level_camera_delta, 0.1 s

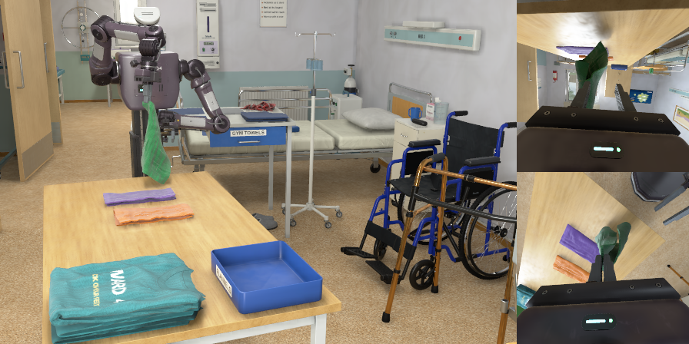R -450 336 2293, -6 99 -13, 51 14 85, 3. L -408 539 2469, 13 31 -94, 99 0 14, 46. Base. Camera 1530, 0 27 96, 100 0 0

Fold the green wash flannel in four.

R500501501501513496497 L498498499500500500500 B500500500
